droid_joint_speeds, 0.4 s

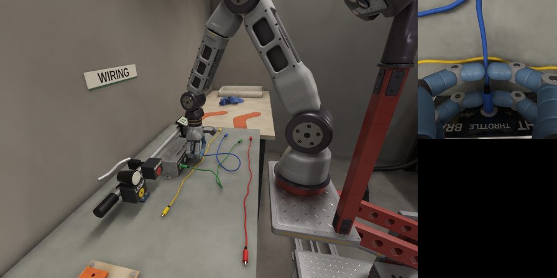R joints 16 25 129 0 27 -104, 692 -114 23, -1 0 -100, 3 100 0, 1, tips 18 -9 129, 18 8 129, -18 12 129, -18 -12 129. Torso joints 387. Base. Camera 452 629 469, 22 -88 -42, -97 -22 -3

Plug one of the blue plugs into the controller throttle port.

[0.00, 0.00, 0.00, 0.00, 0.00, 0.00, 0.84, 0.000, -0.009, 0.002, 0.000, 0.011, 0.004, 0.000, 0.013, 0.006, 0.000, -0.011, 0.003, 0.000, 0.000, 0.000, 0.000]
